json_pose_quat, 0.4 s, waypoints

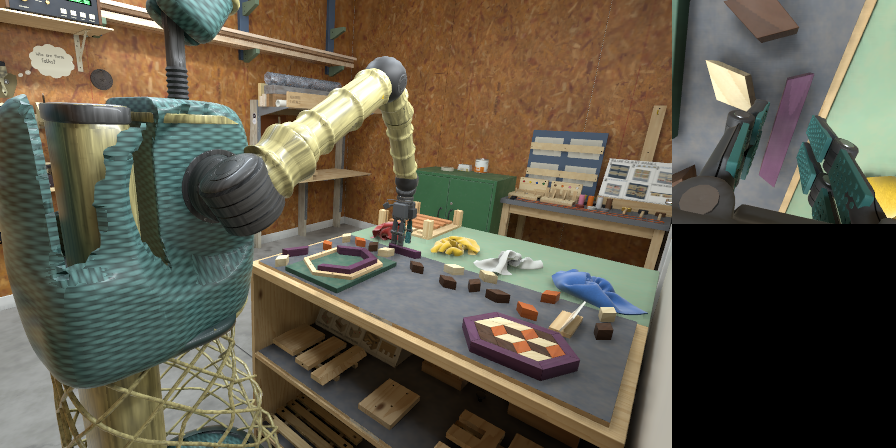R 864 -52 72, -1 0 -100, 100 6 -1, 41. Base. Camera -304 -841 508, 69 68 -27, 71 -70 4
{"arm": {"position": [0.864, -0.052, 0.072], "rotation": [0.002, -0.686, -0.728, 0.004], "gripper": 0.041}, "base": [0.000, 0.000, 0.000]}

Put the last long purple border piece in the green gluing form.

{"arm": {"position": [0.865, -0.065, 0.049], "rotation": [0.001, -0.680, -0.733, 0.004], "gripper": 0.035}}
